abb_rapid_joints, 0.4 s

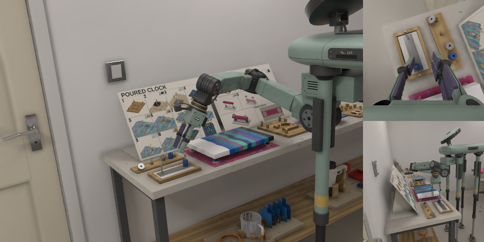R joints 4 104 -74 119 -92 76 47, 477 455 85, 15 48 -87, 95 -31 -1, 42. Torso joints 581. Base. Camera -660 1100 539, 83 -48 -26, -52 -85 -9
MoveAbsJ [4.4,103.8,-74.2,118.9,-91.7,75.5,47.4], vmax, fine, tool0;
g_MoveTo 41.7;
Set_torso [581.0];
Set_base [0.0,0.0,0.0];

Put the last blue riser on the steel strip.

MoveAbsJ [7.7,99.9,-73.8,109.0,-87.9,75.1,26.5], vmax, fine, tool0;
g_MoveTo 41.8;
